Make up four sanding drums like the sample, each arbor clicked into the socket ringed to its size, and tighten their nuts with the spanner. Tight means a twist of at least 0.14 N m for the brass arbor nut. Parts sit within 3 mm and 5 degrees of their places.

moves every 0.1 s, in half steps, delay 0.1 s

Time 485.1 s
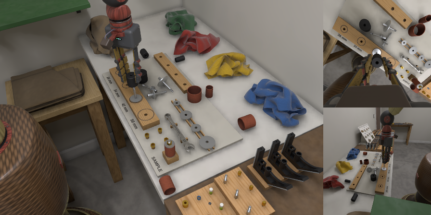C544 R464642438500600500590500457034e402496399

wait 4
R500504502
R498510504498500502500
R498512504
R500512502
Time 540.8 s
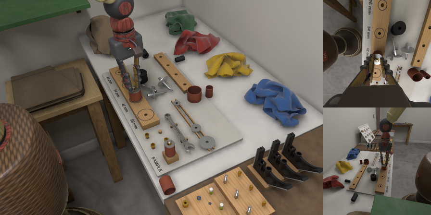C544 R464651439499600499578501563020e406502403

R498496498502404500500
R500496498502424500490
R500496496500456498500
R500498496500484498500
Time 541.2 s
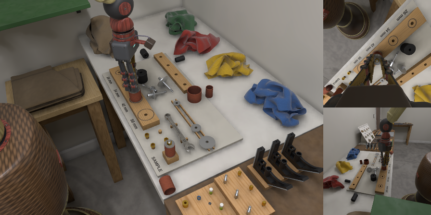C544 R464651439499600500525501597020e406502403

R498498498
hold
hold
hold
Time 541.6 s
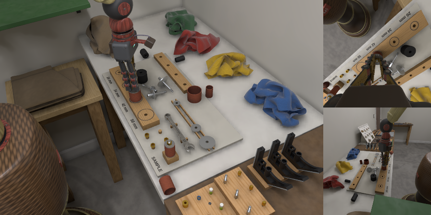C544 R464652439500600500522500598013e406502403

hold
R498496498500500500497
R498496498500500500497
R498496496500500500497
hold
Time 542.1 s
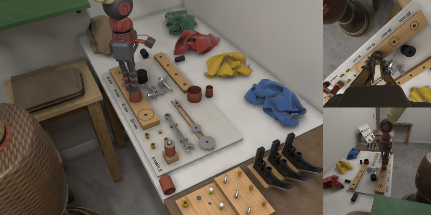C544 R464652439500600499522501598012e406502403

hold
R498496496500546500500
R498496496500592500500
R498496496500612500500
R498496496502612500500
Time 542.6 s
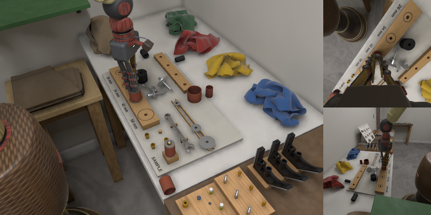C544 R464652439500600499552501586012e406502403

R498496496502614500500
R498496496500614502500
R498496498500614502500
R498496498500612500500
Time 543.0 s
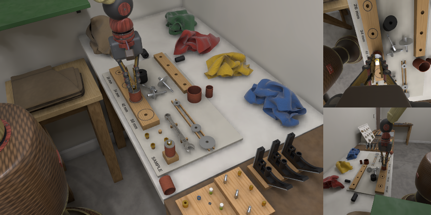C544 R464652439499600500600501510012e406502403

R498496498500612500500
R498496498502612500500
R498496498502612500500
R498496498502612500500
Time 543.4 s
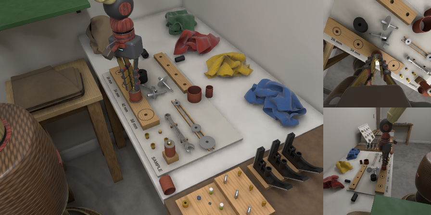C544 R464652439500600500581500441012e406502403

R498496498502614502500
R498496498502614502500
R498496498500612500500
R498496498500612500500
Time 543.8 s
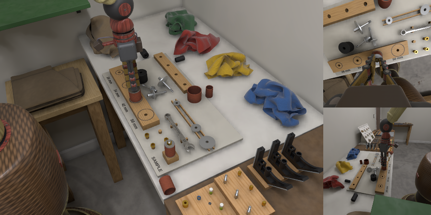C544 R464652439499600500511500401012e406502402

R498496498502612500500
R498496498502612500500
R498496498502612500500
R498496498500612500500
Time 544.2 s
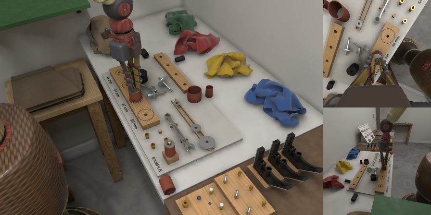C544 R464652439500600500427500432012e406502402

R498496498500614500500
R500496498502612500500
R500496498502612500500
R500496498502610500500
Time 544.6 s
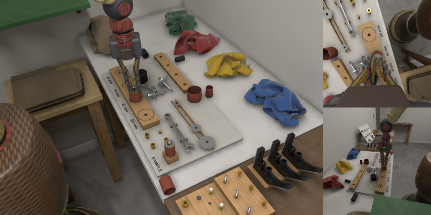C544 R464652439500600500400500507012e406502403

R498496498500596500500
R498496498500576500508
R498496498500544500500
R498496496500516500500
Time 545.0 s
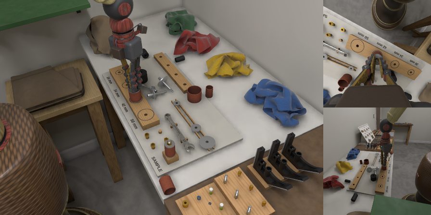C544 R464652439500600500422500562012e406502403

hold
hold
hold
R500498498
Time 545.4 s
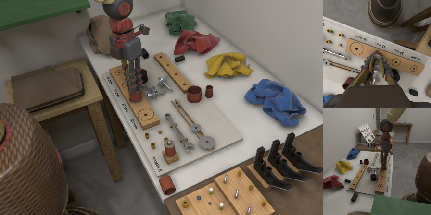C544 R464652439500600499426500568020e406502403

hold
Re514492508
hold
Re512494506
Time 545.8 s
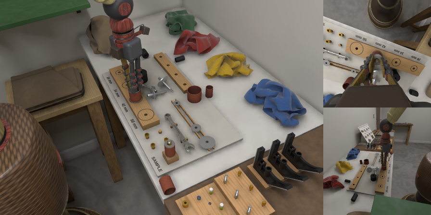C544 R464652439500600499426500568020e406502403

hold
hold
hold
hold
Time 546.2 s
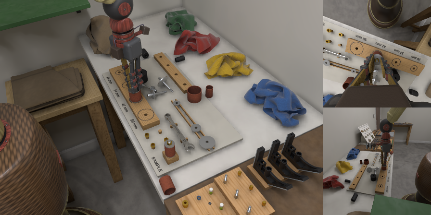C544 R464652439500600499426500568020e407501403

R500496498500454500500
R500496498500408500500
R498498498500390500500
R498498496500388500500
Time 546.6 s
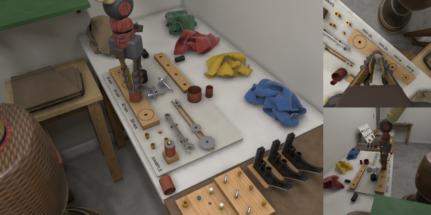C544 R464652439500600499405500531020e407501403

R498496496500388500500
R500496498500388500500
R498498498500388500500
R498498498500388500500
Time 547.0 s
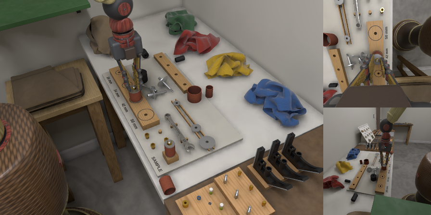C544 R464652439500600500413500451020e407501403

R498496496500388500500
R500496496500388500500
R500496498500388500500
R500496498500388500500
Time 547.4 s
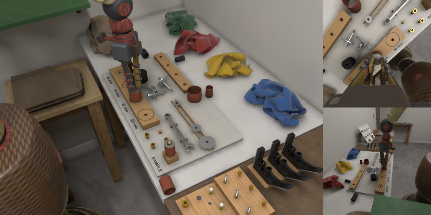C544 R464652439500600500487500401020e407501403

R500496498500388500500
R498498498500388500500
R498498498500388500500
R498496496500388500500
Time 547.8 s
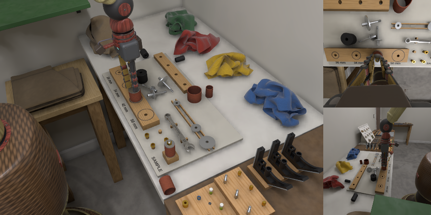C544 R464652439499600500564501423020e407501403

R500496496500386500500
R500496498500386500500
R500498498500388500500
R500498498500388498500
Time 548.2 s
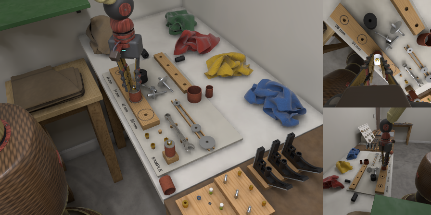C544 R464652439499600500600501496020e407502403

R498496498500388498500
R498496498500388500500
R498496496500388500500
R500498496500390500500
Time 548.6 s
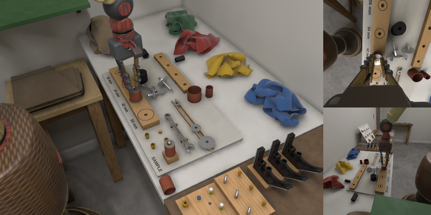C544 R464652439499600500578501563020e407502403

R500496498500404500500
R500496498500424500489
R500496498500456498500
R498498498500484498500
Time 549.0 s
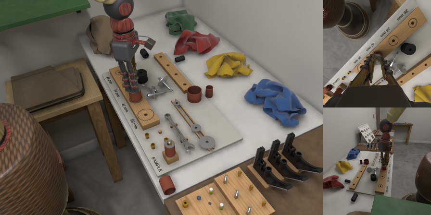C544 R464652439500600499523501597020e407502403

R498498498500498500500
hold
hold
hold
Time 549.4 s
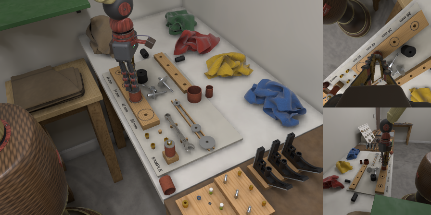C544 R464652439500600499522501598013e407502403

hold
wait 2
R500496496500544500500
R500496496500586500500
R498496496500604500500
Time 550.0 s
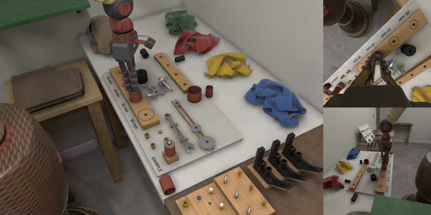C544 R464652439499600499533501594012e407502403

R498496496500606500500
R498496496500608500500
R498496496500606500500
R498496496500606500500
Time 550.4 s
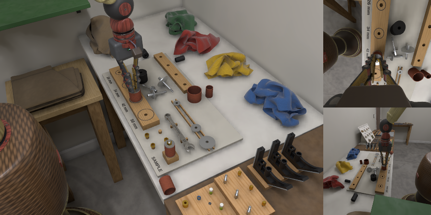C544 R464652439499600499590501544012e407502403

R498496496500606500500
R498496496500606500500
R498496496502606500500
R498496496502606500500
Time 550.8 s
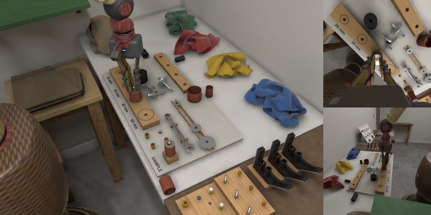C544 R464652439499600500595500468012e407502403

R498496496500606500500
R498496498500606502500
R498496498500602502500
R498496498500572500500
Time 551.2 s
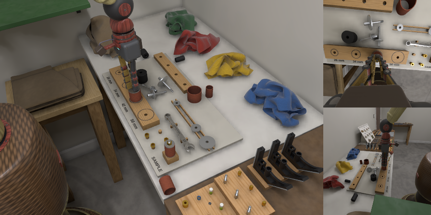C544 R464652439499600500536500407012e407502403

R498496498500542500500
R498496498502526500500
R498496498502522500500
R498496498500522500500
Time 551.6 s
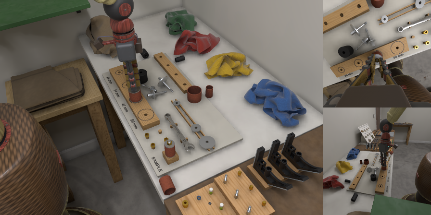C544 R464652439499600500507500400012e407502403

R498496498500524500500
R498496498500530500500
R498496498502538500500
R498496498502542500500
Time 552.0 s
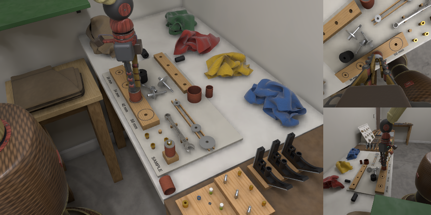C544 R464652439500600500488500401012e406502403

R498496498502542500500
R498496498500542500500
R498496498500542500500
R498496498500542500500
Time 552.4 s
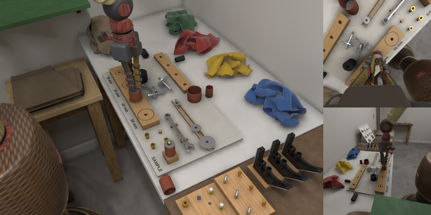C544 R464652439500600500458500409012e406502403

R498496498502540500500
R498496498502532500500
R498496498502520500500
R500496498500496500500
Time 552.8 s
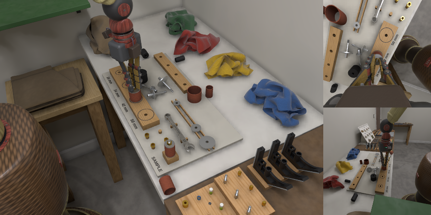C544 R464652439500600500434500425012e406502403

hold
hold
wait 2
R500496498500500500512
hold
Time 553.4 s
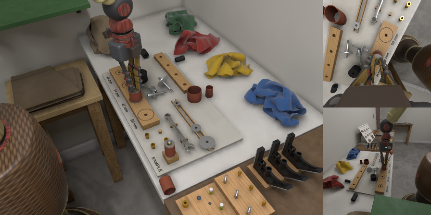C544 R464652439500600500436500424012e406502403

hold
hold
R498498496
hold
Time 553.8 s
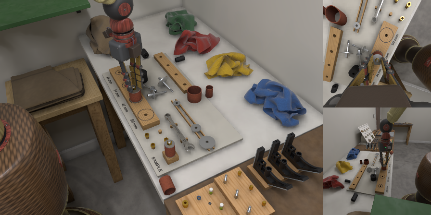C544 R464652439500600500436500424024e406502403

hold
hold
R498484498
R500472498502496500500
R506468502506480498500
